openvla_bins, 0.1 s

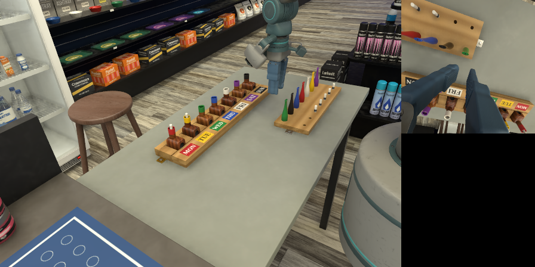R 239 -143 965, 6 84 54, -60 46 -66, 21. Base. Camera 559, -8 -83 -55

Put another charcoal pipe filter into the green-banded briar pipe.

147 125 130 128 128 128 60 128 128 128
